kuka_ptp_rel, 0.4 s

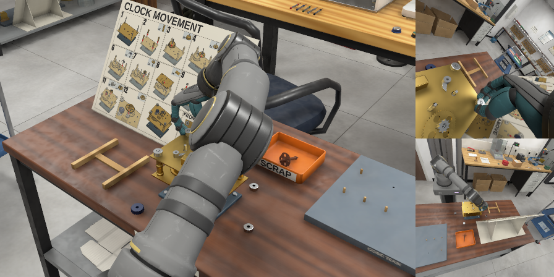R joints 3 52 46 63 1 65 -76, 504 288 118, 0 -1 -100, -20 98 -1, 10, tips 13 27 104, 20 49 105, 6 51 106. Torso joints 530. Base. Camera -143 -296 702, 63 52 -57, 63 -78 -1

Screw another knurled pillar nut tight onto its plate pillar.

PTP_REL {A1 -10.52, A2 -18.89, A3 -16.96, A4 21.68, A5 -0.93, A6 -28.28, A7 43.15}
GRIP(0.0)
SET_thumb({thumb_x -0.1, thumb_y 0.0, thumb_z -0.4})
